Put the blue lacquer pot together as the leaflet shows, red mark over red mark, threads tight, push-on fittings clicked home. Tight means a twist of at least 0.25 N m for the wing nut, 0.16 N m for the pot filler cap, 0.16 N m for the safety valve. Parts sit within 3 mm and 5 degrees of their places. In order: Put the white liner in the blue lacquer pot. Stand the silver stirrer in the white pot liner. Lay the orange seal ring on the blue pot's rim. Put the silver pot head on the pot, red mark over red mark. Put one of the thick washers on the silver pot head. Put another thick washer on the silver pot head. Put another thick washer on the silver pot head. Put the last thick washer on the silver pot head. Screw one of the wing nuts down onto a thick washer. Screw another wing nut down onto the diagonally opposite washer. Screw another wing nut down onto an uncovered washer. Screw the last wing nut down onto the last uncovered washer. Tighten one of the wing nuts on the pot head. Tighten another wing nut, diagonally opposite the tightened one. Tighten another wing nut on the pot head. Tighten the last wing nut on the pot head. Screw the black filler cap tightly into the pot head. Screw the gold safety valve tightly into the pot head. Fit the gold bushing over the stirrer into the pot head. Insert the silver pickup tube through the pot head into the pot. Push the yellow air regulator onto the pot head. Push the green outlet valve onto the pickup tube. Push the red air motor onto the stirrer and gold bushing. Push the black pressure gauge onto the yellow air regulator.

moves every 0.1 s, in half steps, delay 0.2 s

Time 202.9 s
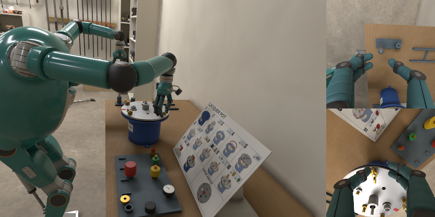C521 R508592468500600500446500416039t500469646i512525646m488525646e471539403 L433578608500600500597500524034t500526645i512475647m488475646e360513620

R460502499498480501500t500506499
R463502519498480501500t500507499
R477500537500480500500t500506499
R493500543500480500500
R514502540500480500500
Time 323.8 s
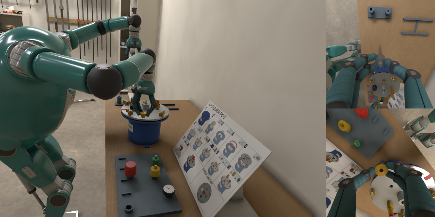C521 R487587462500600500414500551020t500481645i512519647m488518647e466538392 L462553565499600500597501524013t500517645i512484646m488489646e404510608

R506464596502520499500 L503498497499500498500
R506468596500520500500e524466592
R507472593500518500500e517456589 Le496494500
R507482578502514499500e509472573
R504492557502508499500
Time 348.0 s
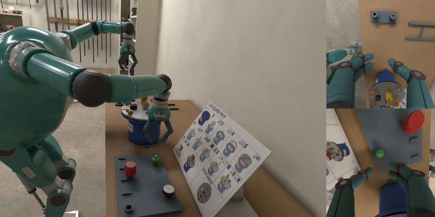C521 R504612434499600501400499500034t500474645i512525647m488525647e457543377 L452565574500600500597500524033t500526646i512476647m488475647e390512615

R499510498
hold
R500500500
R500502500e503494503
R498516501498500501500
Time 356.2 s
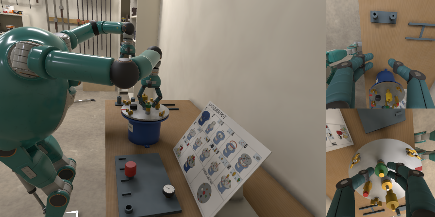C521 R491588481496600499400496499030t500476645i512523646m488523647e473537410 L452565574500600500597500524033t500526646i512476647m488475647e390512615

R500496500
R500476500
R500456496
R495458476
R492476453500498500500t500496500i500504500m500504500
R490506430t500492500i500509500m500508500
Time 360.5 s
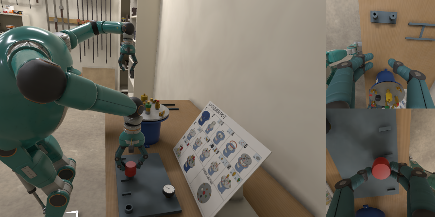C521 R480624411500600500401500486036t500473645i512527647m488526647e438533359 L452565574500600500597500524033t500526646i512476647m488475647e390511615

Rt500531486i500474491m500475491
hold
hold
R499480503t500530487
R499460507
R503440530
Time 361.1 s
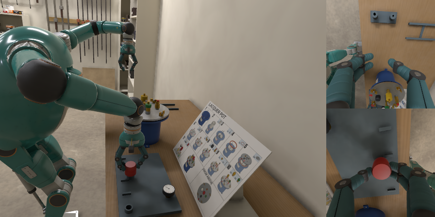C521 R480623412500600500401500486034t500475645i512527647m488526647e437533359 L452565574500600500597500524033t500526646i512476647m488475647e390511615

R503428556t500532486i500473490m500473490
R506424572t500535483i500470488m500471488
R507428578e543500531
R506432581
R506432581
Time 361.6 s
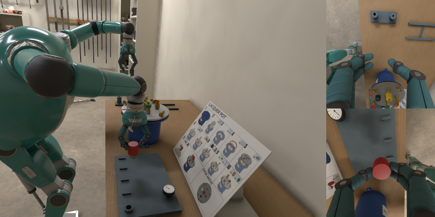C521 R481605426500600500401500486034t500475645i512526646m488526646e444531364 L452565574500600500597500524033t500526646i512476647m488475647e390512615

R506434581
R505436583502500499500
R506438585
R508438584
R507440587
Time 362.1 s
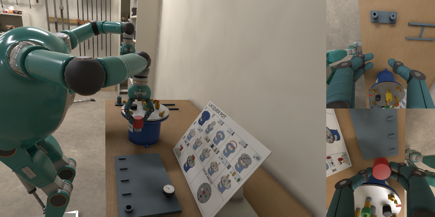C521 R483587449500600500401500485034t500475645i512526646m488526646e458532378 L452565574500600500597500524033t500526646i512476647m488475647e390512615

R507442587
R505444588
R506446590e534474590
R507450592e526458591
R507454593e519454590
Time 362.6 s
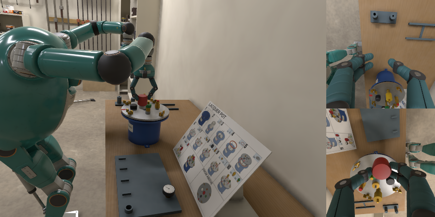C521 R485572473500600500401500485034t500475645i512526646m488526646e470528401 L452565574500600500597500524033t500526646i512476647m488475647e390512615

R507466598e515468594
R506482596e510484594
R506506572
R505530544
R502526519
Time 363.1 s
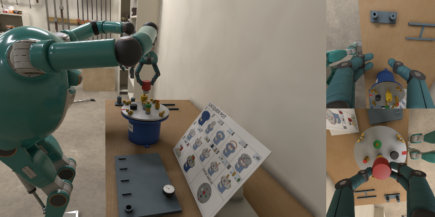C521 R487565497500600500401500485034t500475645i512526646m488526646e474521425 L452565574500600500597500524033t500526646i512476647m488475647e390511615

hold
hold
hold
R501504493
R501510488499500503500
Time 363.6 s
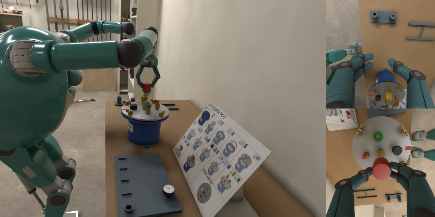C521 R487569499500600500401500485034t500475645i512526646m488526646e474523427 L452565574500600500597500524033t500526646i512476647m488476647e390511615

R502516481
R503518477499500503500
R501518484
R499514494498500501500
R499512498
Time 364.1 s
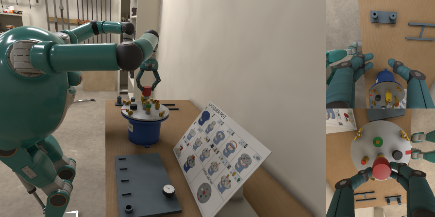C521 R488573495498600500401498485034t500475645i512526646m488526646e474526423 L452565574500600500597500524033t500526646i512476647m488475647e390511615

R500510500
hold
hold
hold
R500506500
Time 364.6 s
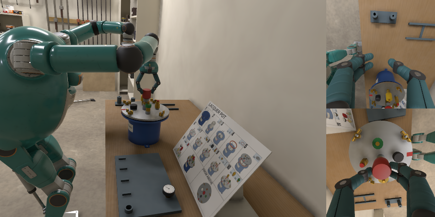C521 R488575495498600499401498485034t500475645i512526646m488526646e474527423 L452565574500600500597500524033t500526646i512476647m488476647e390511615

R500514500
R500520500
R500518500
R499524498
R499530498
R499530498i500472490
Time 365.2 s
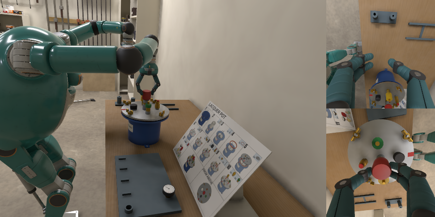C521 R488577495499600499401499485034t500475645i512526646m488525646e474528423 L452565574500600500597500524033t500526646i512476647m488475647e390511615

hold
R499528498
hold
R499526498
R499518498
R499510498
R499502498
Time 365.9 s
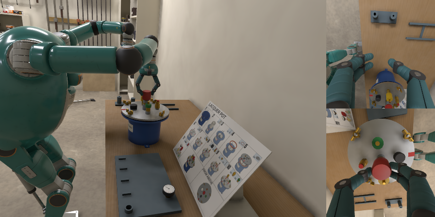C521 R488578495499600499401499485033t500475644i512526646m488525646e474528423 L452566574500600500597500524033t500526646i512476647m488475647e390511615

R499494498
R499492498
hold
hold
hold
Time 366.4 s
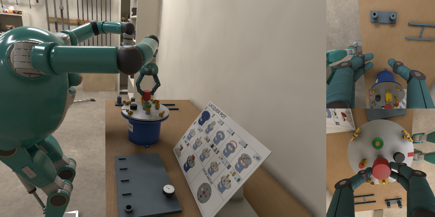C521 R488577495498600499401498485034t500475645i512526646m488525646e474528423 L452565574500600500597500524033t500526646i512476647m488475647e390511615

R499494498t500527489i500478493m500478493
Rt500510497i500492498m500492498
Rt500499500i500501500m500501500
R499496498t500498500i500502500m500502500
Rt500498500i500503500m500503500
Rt500497500i500504500m500504500
Rt500494500i500505500m500505500
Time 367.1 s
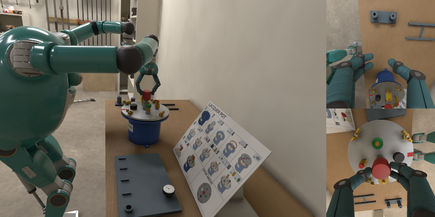C521 R488577495498600499401498485039t500471645i512528647m488528646e474528423 L452565574500600500597500524033t500526646i512476647m488475647e390511615

hold
Rm500503500
hold
R500496500
R500474500
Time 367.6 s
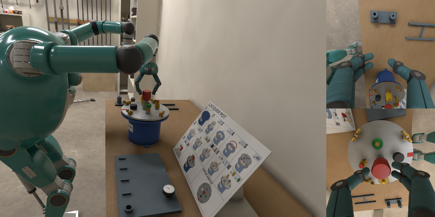C521 R488577495498600499401498485050t500466645i512533647m488533646e474528423 L452565574500600500597500524033t500526646i512476647m488475647e390511615

R500452496
R507460473
R514484445
R522512422
R525534410
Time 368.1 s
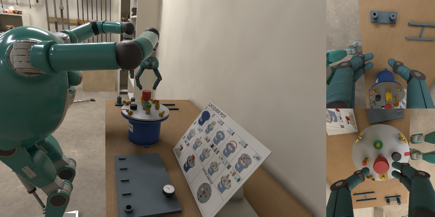C521 R489569491499600499401498485050t500465645i512533647m488533646e474524418 L452565574500600500597500524033t500526646i512476647m488476647e390511615

R527544404
R527544404
R527544404
R527544404
R527544404
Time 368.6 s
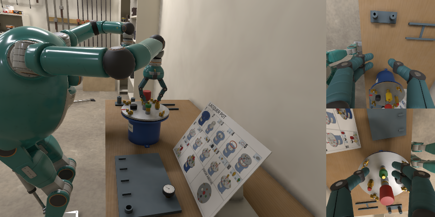C521 R495578466498600499401498485050t500465645i512533647m488533646e468529396 L452565574500600500597500524033t500526646i512476647m488475647e390511615

R527546406501500497500
R527546406
R525544405e466502450
R526544407e467498456
R527546406
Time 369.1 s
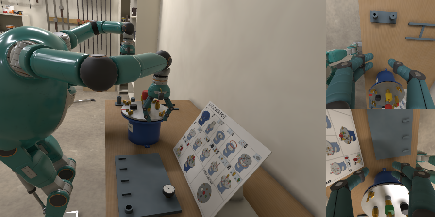C521 R503591440499600500401499485050t500465645i512533647m488533646e458531378 L452565574500600500597500524033t500526646i512476647m488475647e390512615

R527546406
R525550405
R526548407
R526548407
R524550408
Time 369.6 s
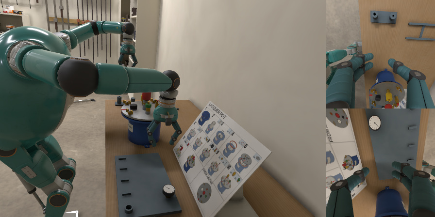C521 R510604414499600500401499486050t500465645i512533646m488533646e451533370 L452565574500600500597500524033t500526646i512476647m488476647e390511615

R524552412
R519550432
R513544452
R508524474499500498500
R503506492
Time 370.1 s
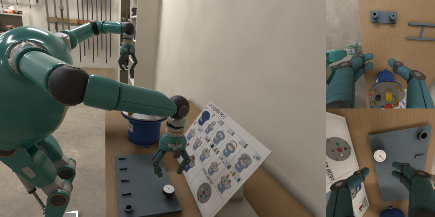C521 R516617392499600500401499486050t500465645i512533646m488533646e449538368 L452565574500600500597500524033t500526646i512476647m488476647e390511615

R500500500
hold
hold
hold
R498514501
R498530501
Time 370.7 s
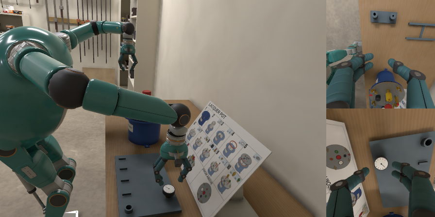C521 R516619390500600500401500486050t500465645i512533646m488533646e449539368 L452565574500600500597500524033t500526646i512476647m488475647e390511615

R498540501
R500540500
R500532500
R498522501
R500510500
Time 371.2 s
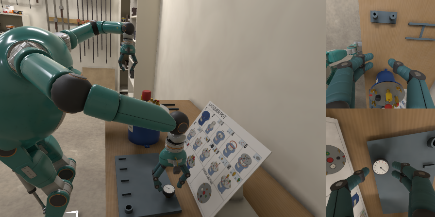C521 R516628390500600500401500486050t500465645i512533646m488533646e450543369 L452565574500600500597500524033t500526646i512476647m488475647e390511615

R500504500
hold
Rt500504500i500496500m500496500
Ri500495500m500495500
Rt500504500i500495500
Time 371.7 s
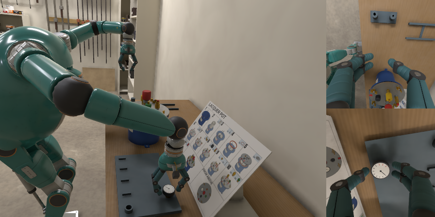C521 R516630390500600500401500486049t500466645i512533647m488533646e450544369 L452565574500600500597500524033t500526646i512476647m488475647e390511615

Rt500504500i500495500m500495500
Rt500504500i500495500m500495500
Rt500504500i500495500m500495500
Rt500500501i500499500m500499500
Rt500514496i500490497m500490497
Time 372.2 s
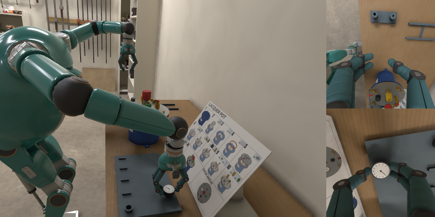C521 R516630390500600500401500486039t500470645i512527647m488526647e450544369 L452565574500600500597500524033t500526646i512476647m488475647e390511615

Rt500528489i500480493m500480493
Rt500537482i500472489m500472489
Rt500535483
Ri500471489m500472489
hold
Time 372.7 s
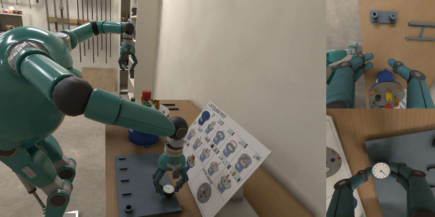C521 R516630390500600500401500486034t500474644i512526646m488525646e450544369 L452565574500600500597500524033t500526646i512476647m488475647e390511615

hold
R499480503
R498460510
R492442535
R483434563e499462498
R480432577
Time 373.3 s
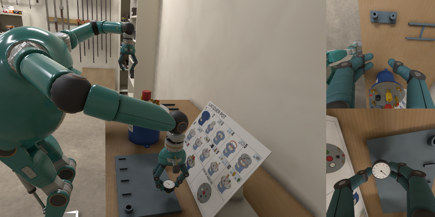C521 R515623394500600500401500486034t500474644i512526646m488525646e449540368 L452565574500600500597500524033t500526646i512476647m488476647e390511615

R478434582
R476438583501498502500
R475438586
R476440588502498499500
R476442588
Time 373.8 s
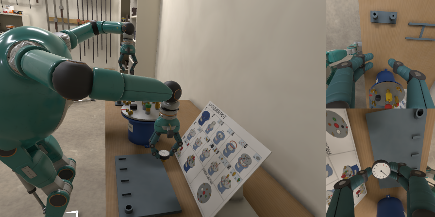C521 R509605416500600500401500485034t500474644i512526646m488525646e451533370 L452565574500600500597500524033t500526646i512476647m488475647e390511615

R477444590501496502500
R477444590
R475446590
R475446590500498500500e532482547
R475446590500496500500
